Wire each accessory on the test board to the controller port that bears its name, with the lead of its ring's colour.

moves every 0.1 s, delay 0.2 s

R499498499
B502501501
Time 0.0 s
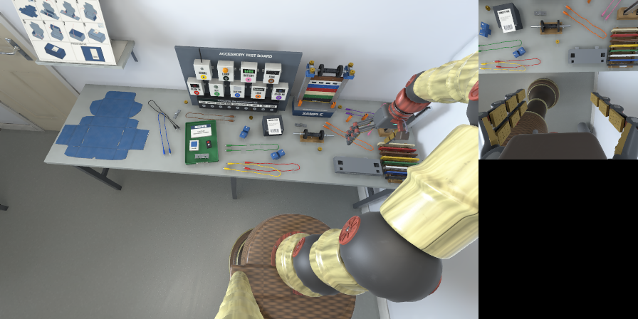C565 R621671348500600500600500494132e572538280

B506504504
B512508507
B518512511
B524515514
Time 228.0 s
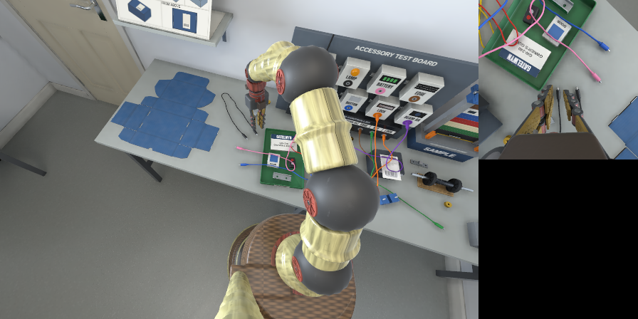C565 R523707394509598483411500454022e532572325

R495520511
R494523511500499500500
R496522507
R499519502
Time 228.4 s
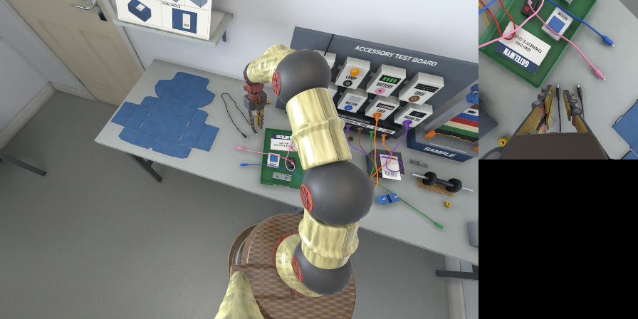C565 R522711396509598483411500454022e531578329

R501516499
R501510499
R501505499
hold
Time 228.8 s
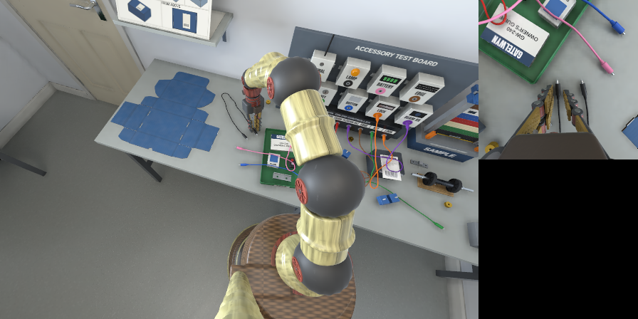C565 R520721399509598482412500453022e530584332

hold
R500501499500499501478
hold
hold
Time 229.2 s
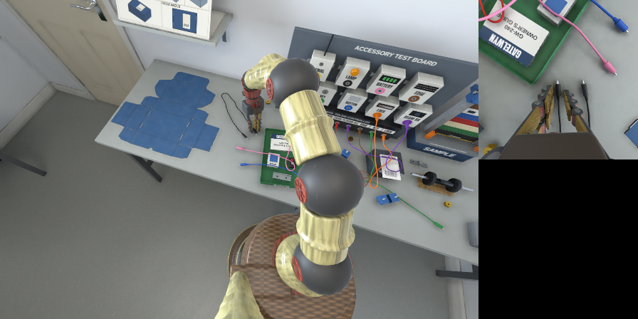C565 R520722399509598483412500453022e529585333

R501501500500500500500
hold
hold
hold
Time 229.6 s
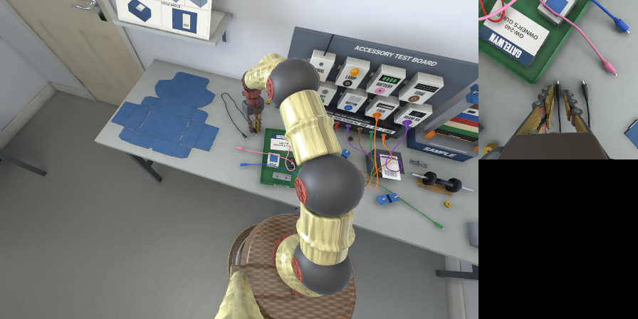C565 R520723400509598484412501453019e529585333

hold
hold
hold
hold
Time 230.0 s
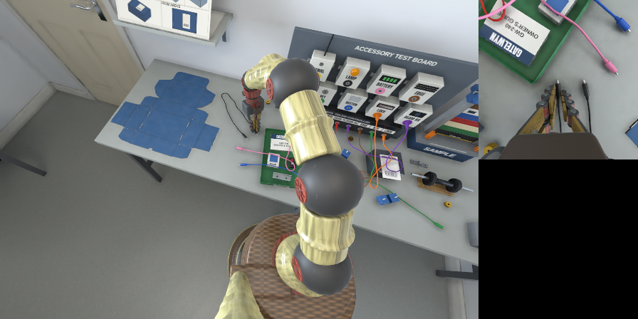C565 R520723400510598483412501453010e529585333

hold
R500489497
R500477497
R503461497500495501500
R506453494500489500500
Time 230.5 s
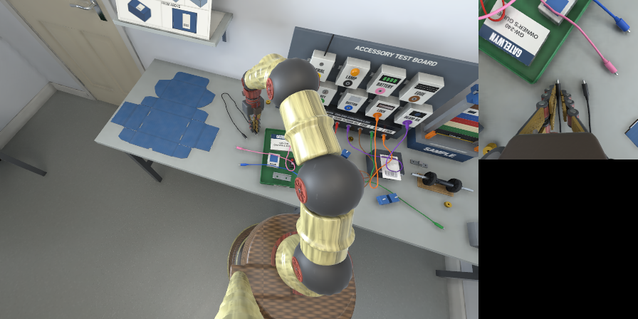C565 R520723399509598483412500453010e529584332

R509453491500482500500
R511459488499477500500
R512468488499474500500
R512473489500474500500
